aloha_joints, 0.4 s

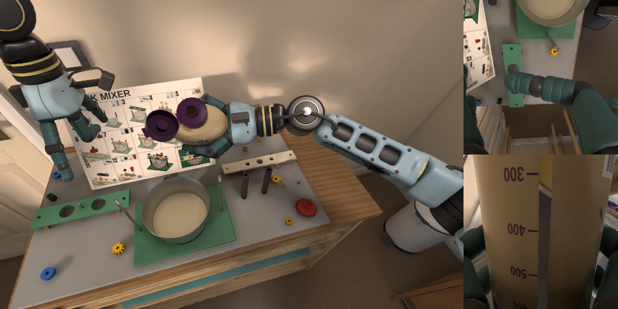R joints 60 38 -66 106 -58 34 4, 457 84 1188, 3 98 -18, -85 -7 -53, 62, tips 19 -38 130, 19 40 131, -19 38 131, -19 -36 131. L joints 114 65 -94 111 109 -104 64, 409 271 1198, -8 -2 -100, -96 -27 8, 39, tips 19 -20 109, 19 -75 127, -19 -75 127, -19 76 127. Torso joints 804. Base. Head 0 50. Camera 131 1 1500, 64 0 -77, 0 -100 0
[1.982, 1.134, -1.647, 1.933, 1.911, -1.819, 1.116, 0.35, 0.019, -0.020, 0.109, 0.019, -0.075, 0.127, -0.019, -0.075, 0.127, -0.019, 0.076, 0.127, 1.049, 0.660, -1.154, 1.844, -1.011, 0.593, 0.063, 0.55, 0.019, -0.038, 0.130, 0.019, 0.040, 0.131, -0.019, 0.038, 0.131, -0.019, -0.036, 0.131, 0.804, 0.000, 0.000, 0.000, 0.002, 0.873]

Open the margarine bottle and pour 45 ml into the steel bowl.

[1.983, 1.134, -1.647, 1.935, 1.911, -1.820, 1.118, 0.35, 0.019, -0.020, 0.109, 0.019, -0.075, 0.127, -0.019, -0.075, 0.127, -0.019, 0.075, 0.127, 0.964, 0.328, -1.094, 1.487, -1.013, 0.718, -0.424, 0.42, 0.019, -0.018, 0.127, 0.018, 0.007, 0.124, -0.020, 0.006, 0.123, -0.020, -0.005, 0.123, 0.804, 0.000, 0.000, 0.000, 0.003, 0.873]
